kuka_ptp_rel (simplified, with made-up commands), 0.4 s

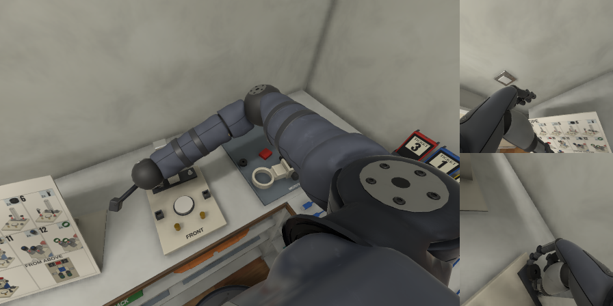R joints 73 28 -104 100 30 -73 79, 544 -92 47, 2 -21 -98, 99 12 0, 7, tips 3 32 125, 31 63 126, 7 45 70, -10 41 63, -22 40 56. L joints 103 47 -70 104 75 -96 54, 550 200 443, 0 0 -100, -100 0 0, 96, tips 15 12 123, 21 -106 124, 4 -106 125, -13 -107 122, -28 -104 102. Torso joints 738. Base. Head -40 50. Camera 108 -49 644, 49 -41 -77, -64 -76 0

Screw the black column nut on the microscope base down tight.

R: PTP_REL {A1 0.00, A2 0.04, A3 0.00, A4 0.07, A5 -0.02, A6 -0.02, A7 0.02}
R: GRIP(0.0)
R: SET_thumb({thumb_x 5.2, thumb_y 1.5, thumb_z -4.7})
R: SET_index({index_x -5.3, index_y -0.1, index_z -1.7})
L: PTP_REL {A1 0.03, A2 -0.01, A3 0.01, A4 0.05, A5 0.01, A6 -0.04, A7 0.05}
